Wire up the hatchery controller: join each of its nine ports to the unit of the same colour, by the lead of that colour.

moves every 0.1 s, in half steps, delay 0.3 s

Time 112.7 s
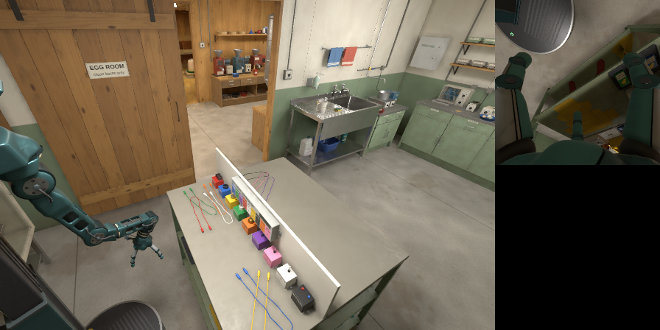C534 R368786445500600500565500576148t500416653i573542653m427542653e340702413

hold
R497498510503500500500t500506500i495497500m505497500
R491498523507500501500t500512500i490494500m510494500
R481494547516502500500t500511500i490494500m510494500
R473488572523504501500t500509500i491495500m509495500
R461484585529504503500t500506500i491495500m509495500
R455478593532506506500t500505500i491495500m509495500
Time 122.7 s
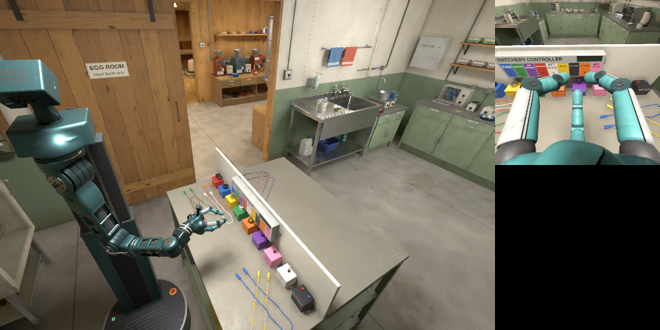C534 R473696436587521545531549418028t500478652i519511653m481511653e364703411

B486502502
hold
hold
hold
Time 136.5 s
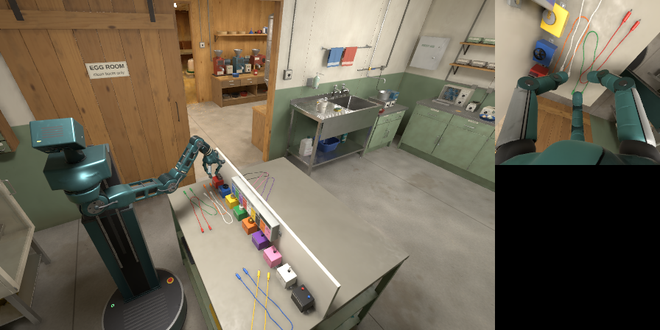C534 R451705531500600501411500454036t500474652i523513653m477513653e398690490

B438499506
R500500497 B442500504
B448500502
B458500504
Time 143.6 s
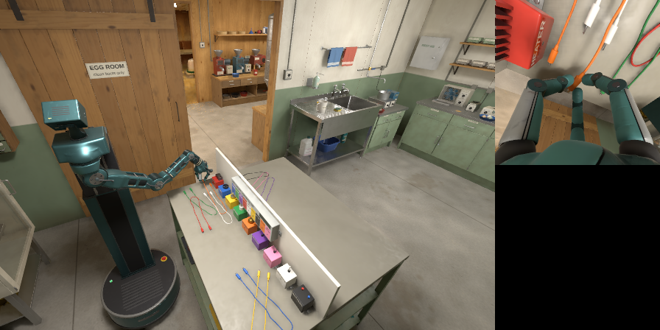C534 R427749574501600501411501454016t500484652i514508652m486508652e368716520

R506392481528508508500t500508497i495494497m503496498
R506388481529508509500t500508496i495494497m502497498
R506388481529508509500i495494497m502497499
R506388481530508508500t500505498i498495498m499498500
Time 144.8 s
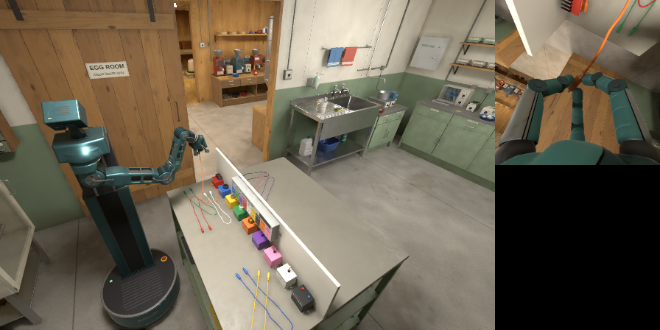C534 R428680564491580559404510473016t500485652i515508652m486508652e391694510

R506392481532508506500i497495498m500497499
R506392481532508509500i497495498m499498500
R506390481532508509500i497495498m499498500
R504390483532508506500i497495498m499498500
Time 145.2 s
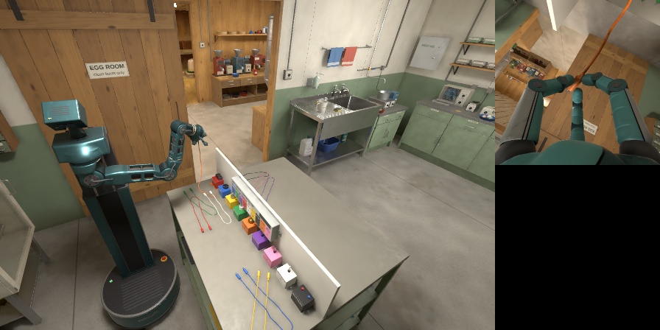C534 R430659561492567574403510480016t500485652i515508652m486508651e396686506

R504390483532510506500i497496498m500497500
R506390484532510509500i497496498m500497500
R506390484533508507500i497496498m500497500
R504390483532508506500t500507497i497495498m500497499
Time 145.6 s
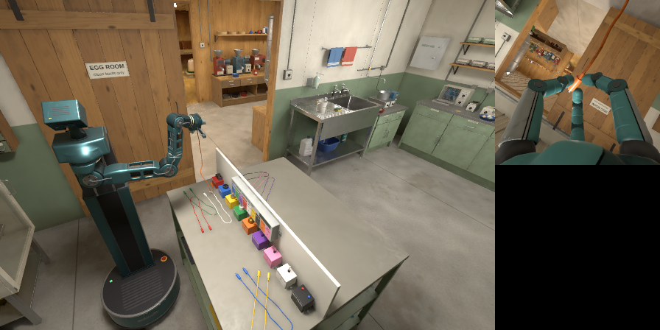C534 R431632557494545589401508489016t500485652i515508652m486508651e401671498

R504392483532508506500i496495498m501497499
R503394484530508508500t500508496i495494497m502496498
R505408485526508506500t500507497i496494498m500497500
R503426490520506504500t500506497i497496498m499498500
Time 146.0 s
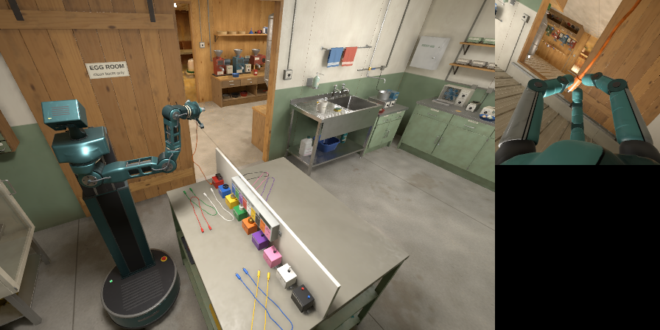C534 R432608554497523597400504497016t500485652i515508652m486508651e403660493

R502458494513504503500i497495498m499497500
Rt500507497i496495497m501497499
Ri497496498m500497500
R500502500501500498500t500506497i498496498m500497499
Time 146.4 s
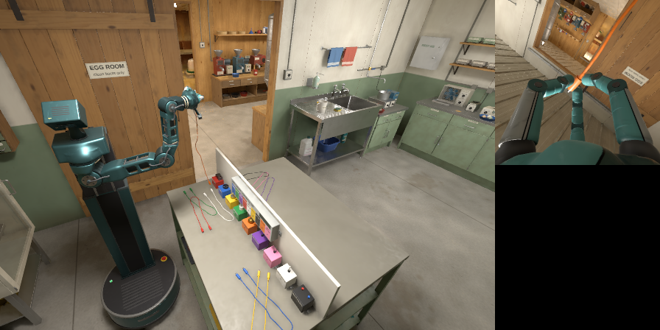C534 R433592551501508600400500501016t500485652i514508652m486508652e402652491

Ri497496498m499497499
Ri497496498m499497499
Ri497495498m499497500
Ri497496498m500497500
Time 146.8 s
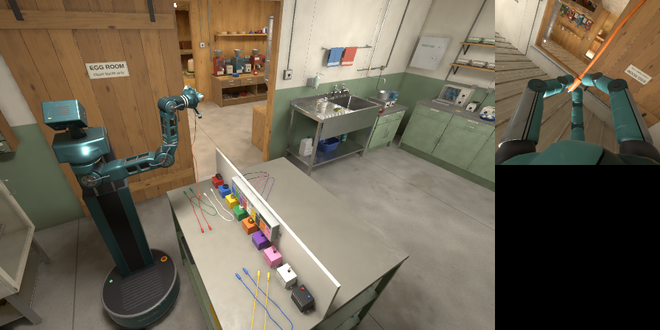C534 R433592551501507600400500501016t500485652i515508652m486508651e402653491

Ri497496498m500497500
Ri497496498m500497500
Ri497496498m500497499
Ri497496498m500497499
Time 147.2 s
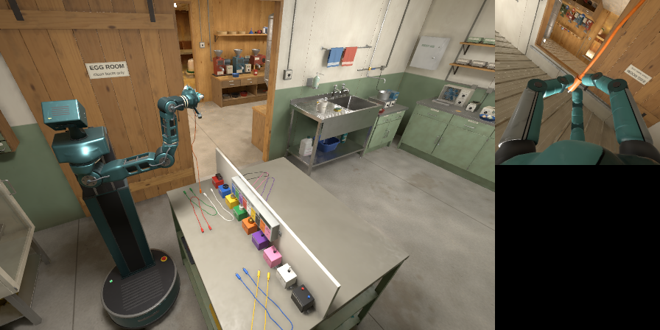C534 R433592551501507600400500501016t500485652i515508652m486508651e402653491

Ri497496498m499497499
Ri497496498m499497500
Ri497496498m499497500
Ri497496498m500497500
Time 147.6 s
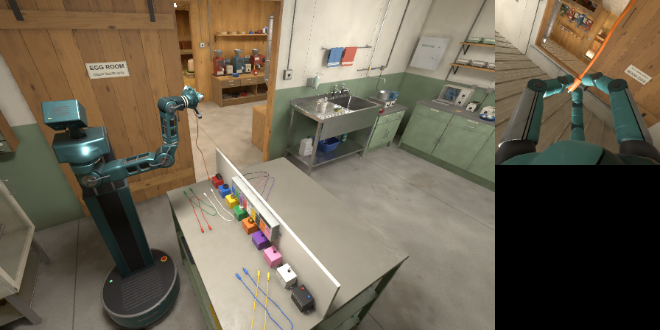C534 R433592551501507600400500501016t500485652i515508652m486508651e402653491

Ri497496498m500497500
Ri497496498m500497500
Ri497496498m500497499
Ri497496498m500497499
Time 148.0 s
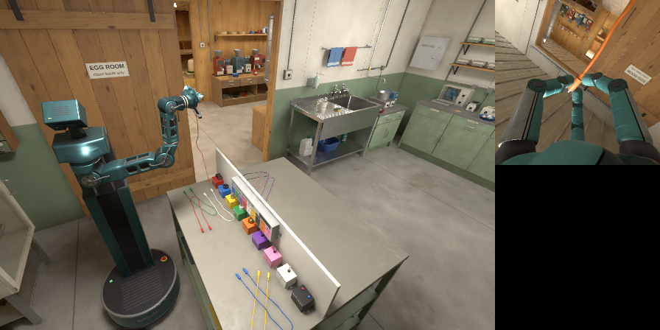C534 R433592551501507600400500501016t500485652i515508652m486508651e402653491

Ri497496498m499497499
R491486498503500500500i497496498m499497500
R481468494508500499500i497496498m499497500
R467442490517500499500i497496498m500497500
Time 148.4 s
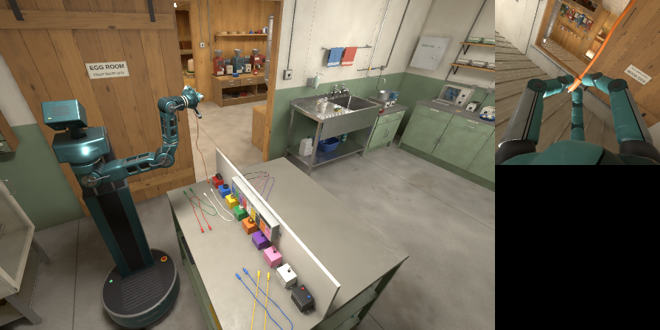C534 R433592551501507600400500501016t500485652i515508652m486508651e402653491

R455424485524500500500i497496498m500497499
R445410482527500499500i497496498m500497499
R445406482527500499500i497496498m499497499
R446406483527500499500i497496498m499497500
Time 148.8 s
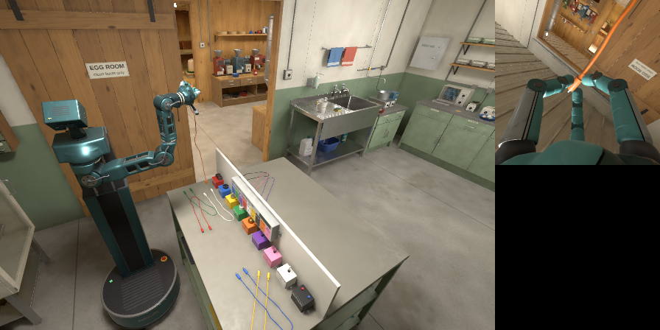C534 R427581550501496600400501501016t500485652i515508652m486508651e402649490

R448410484528500501500i497496498m499497500
R454424487524500500500i497496498m500497500
R464442490518500500500i497496498m500497500
R480464493i497496498m500497499
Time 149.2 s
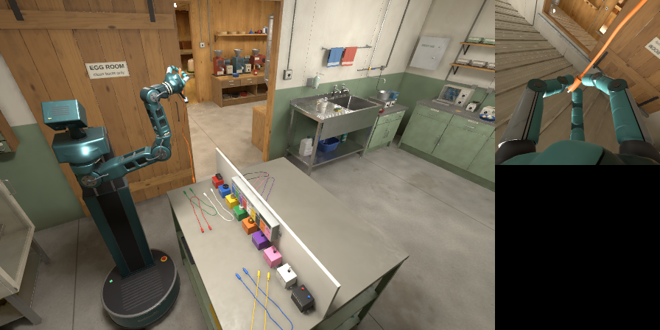C534 R416561546502476597400500502016t500485652i514508652m485508651e399640490

Ri497496498m500497499
Ri497496498m500497499
R502502501503500500500i497496498m499497500
Ri497496498m499497500
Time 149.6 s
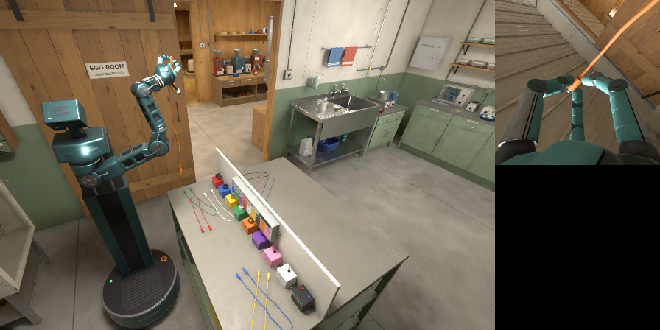C534 R410552544502469595400500502016t500485652i515508652m486508651e398636491

R499500502500500500500i497496498m499497500
Ri497496499m500497500
Ri497496499m500497500
Ri497496498m500497499
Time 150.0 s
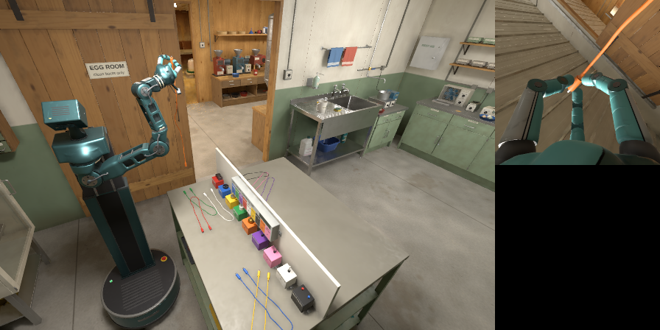C534 R411552544502468595400500502016t500485652i514508652m485508651e398637491

Ri497495498m500497500
Ri497495498m499497500 B501500500
Ri497496498m499497500 B506500500
Ri497496498m500497499 B515500500
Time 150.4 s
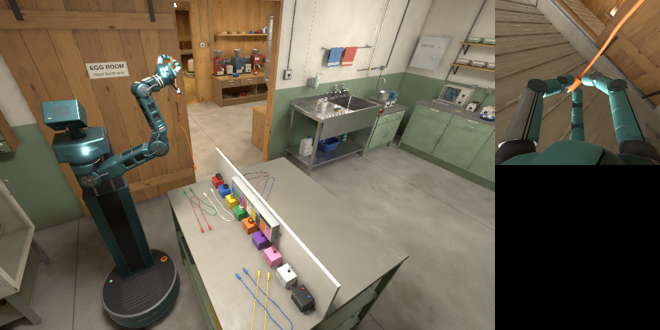C534 R411552544502468595400500502016t500485652i514508652m486508651e398637491

Ri497496498m500497499 B526500500
Ri497496498m500497499 B537500499
Ri497496498m499497500 B546500498
Ri497496498m499497500 B553500498
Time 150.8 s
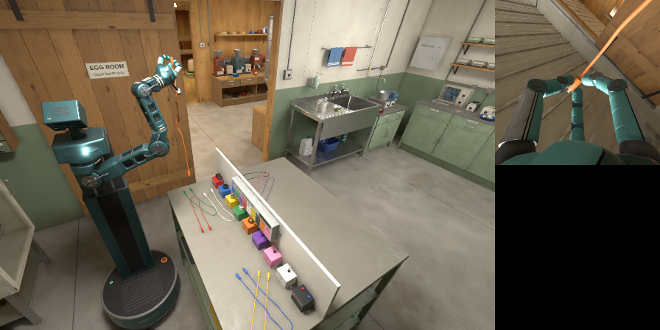C534 R412552542501468595400500502016t500485652i514508652m486508652e399637489

Ri497496498m499497500 B559500498
Ri497496498m500497499 B564500498
Ri497496498m500497499 B567500498
Ri497496498m500497500 B569500498
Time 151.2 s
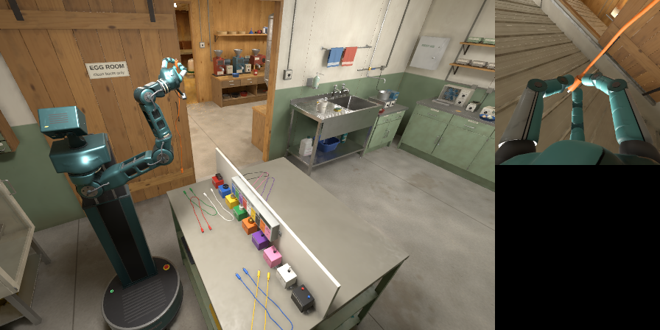C534 R423552523502468595400500502016t500485652i514508652m485508652e408637473

Ri497496498m499497500 B570500498
Ri497496498m500497500 B568500498
Ri497496498m500497499 B565500498
Ri497496498m500497499 B560500498
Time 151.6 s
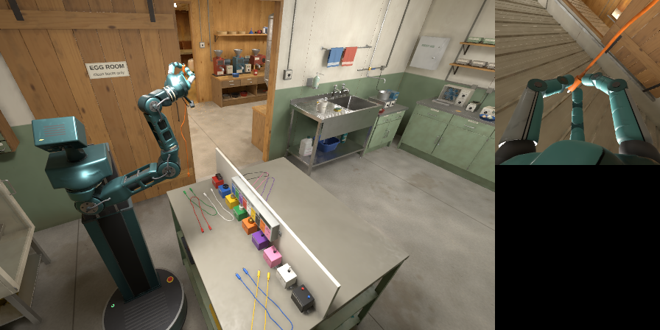C534 R439552494502468595400500503016t500485652i514508652m486508652e425637441

Ri497496498m500497499 B553500498
Ri497496498m499497500 B546500499
Ri497496498m499497500 B537500499
Ri497496498m499497500 B528500500
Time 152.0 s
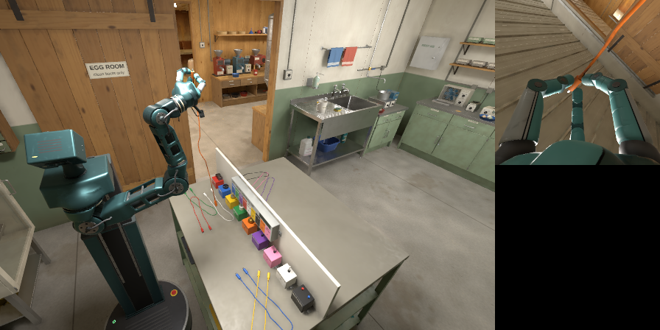C534 R452552470503468595400500503016t500485652i514508652m486508651e438637418

Ri497496498m500497499 B518500500
Ri497496498m500497499
Ri497496498m500497499
Ri497496498m499497500
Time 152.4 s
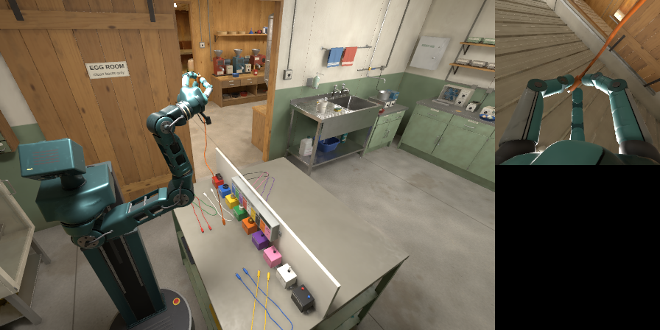C534 R458552458503468595400500503016t500485652i514508652m485508652e444637406

Ri497496498m499497500
Ri497496498m499497500
Ri497496498m500497499
Ri497496498m500497499
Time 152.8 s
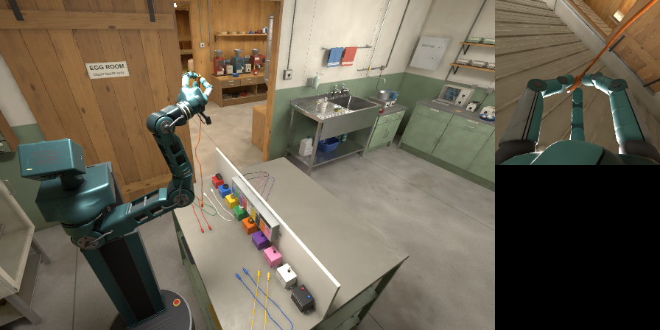C534 R457552460503468595400500503016t500485652i514508652m485508651e444637406

Ri497496498m500497500
Ri497496498m499497500
Ri497496498m500497500
Ri497496498m500497499
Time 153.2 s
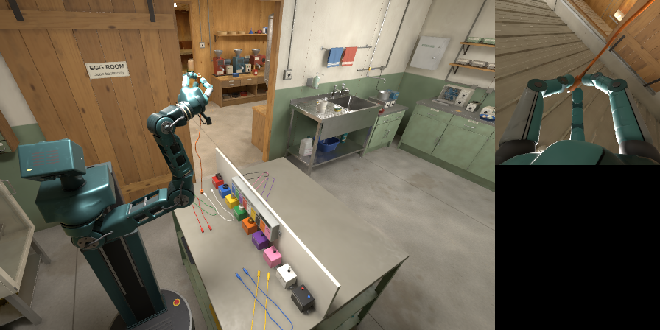C534 R457552459503468595400500503016t500485652i515508652m486508651e444637406

Ri497496498m500497499
Ri497496498m500497499
Ri497496498m499497500
Ri497496498m499497500
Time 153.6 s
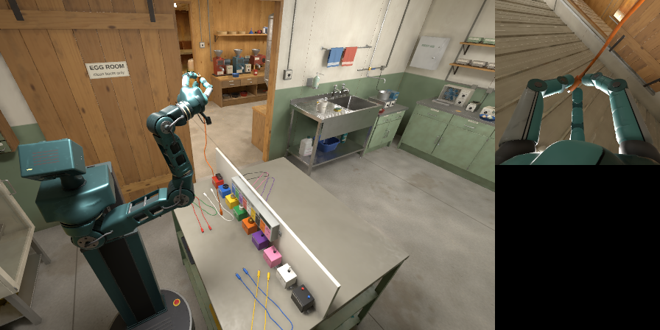C534 R457552459503468595400500503016t500485652i515508652m486508651e444637406

Ri497496498m499497500
Ri497496498m500497499
R503506500i497496498m500497499
R514522502i497496498m500497499
